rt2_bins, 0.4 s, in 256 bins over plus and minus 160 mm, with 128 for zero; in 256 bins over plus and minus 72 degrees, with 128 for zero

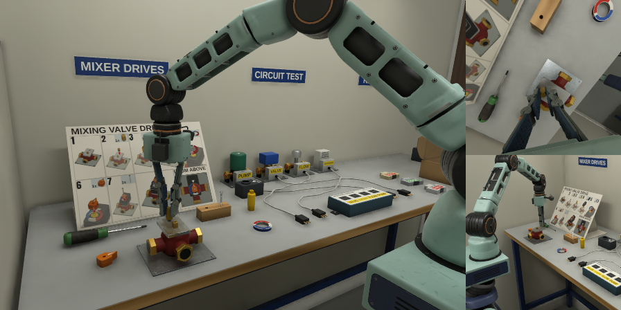R 533 312 103, 0 0 -100, -71 -71 0, 15. Base. Camera -137 567 401, 82 -53 -23, -54 -84 3

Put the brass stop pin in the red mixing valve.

0 128 128 127 128 128 63 246 128 128 128
